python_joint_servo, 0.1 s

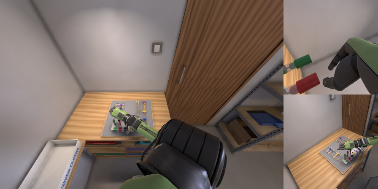R joints -11 20 102 -1 -14, 540 -267 163, 82 -28 -51, 57 48 66, 11, tips 15 29 125, 15 65 125, 6 44 74, -10 41 66. Torso joints 800. Base. Head -51 44. Camera 102 -63 759, 45 -56 -69, -78 -63 0
arm.servo_j([-0.193, 0.355, 1.789, -0.017, -0.237])
arm.gripper.move(0.011)
arm.move_thumb(0.015, 0.029, 0.125)
arm.move_index(0.015, 0.065, 0.125)
arm.move_middle(0.006, 0.044, 0.074)
arm.move_ring(-0.010, 0.041, 0.066)
torso.move(0.800)
base.move(0.000, 0.000, 0.000)
head.move(-0.888, 0.768)

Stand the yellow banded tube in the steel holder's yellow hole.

arm.servo_j([-0.157, 0.413, 1.793, -0.245, 0.157])
arm.move_index(0.015, 0.064, 0.125)
arm.move_ring(-0.010, 0.041, 0.065)
